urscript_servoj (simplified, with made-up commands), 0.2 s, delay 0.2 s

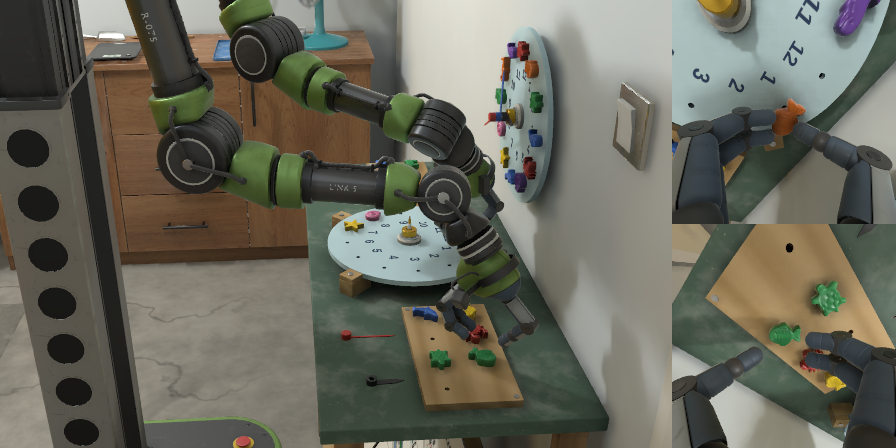R joints 13 6 83 -17 -51 -147, 555 -348 50, 4 6 -100, -78 62 0, 41, tips 0 -30 129, 12 29 131, -12 28 131. L joints -37 28 54 -43 -66 -104, 593 -64 69, 6 3 -100, 89 46 7, 17, tips 0 17 129, 12 -16 131, -12 -16 131. Torso joints 746. Base. Camera 277 -1315 728, 6 89 -44, 100 -7 -1
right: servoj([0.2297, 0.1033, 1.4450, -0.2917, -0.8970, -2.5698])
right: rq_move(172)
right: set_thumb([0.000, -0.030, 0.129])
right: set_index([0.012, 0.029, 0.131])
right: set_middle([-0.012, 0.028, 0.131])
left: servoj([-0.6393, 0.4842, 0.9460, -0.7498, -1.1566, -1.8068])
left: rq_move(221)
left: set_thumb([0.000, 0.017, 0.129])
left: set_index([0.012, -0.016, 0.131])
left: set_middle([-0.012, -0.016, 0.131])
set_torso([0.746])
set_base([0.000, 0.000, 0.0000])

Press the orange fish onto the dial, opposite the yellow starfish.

right: servoj([0.2270, 0.1093, 1.3938, -0.3046, -0.8548, -2.5494])
right: rq_move(173)
right: set_middle([-0.012, 0.029, 0.131])
left: servoj([-0.6378, 0.4972, 0.8930, -0.7630, -1.1336, -1.7720])
left: rq_move(252)
left: set_thumb([0.000, 0.009, 0.124])
left: set_index([0.012, -0.009, 0.127])
left: set_middle([-0.012, -0.009, 0.127])
set_base([0.000, 0.000, 0.0001])
